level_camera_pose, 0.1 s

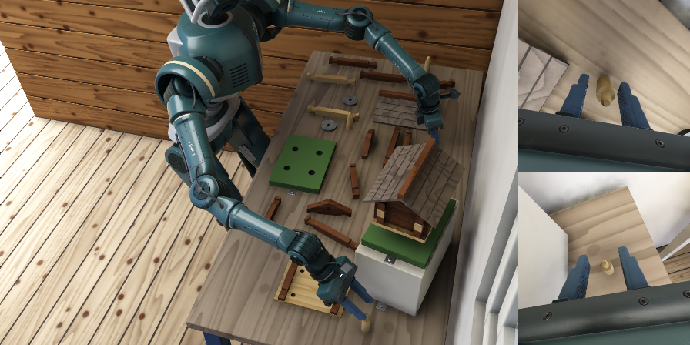R 143 1255 769, 63 70 -32, -44 -1 -90, 40. L 446 1328 1424, 21 98 1, 6 0 -100, 40. Base. Camera 1359, -6 71 70, 100 8 0
R536814442563570468456499410040 L612832606521598501506500400040 B500500500

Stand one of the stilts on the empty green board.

L612832606521598501506500400000
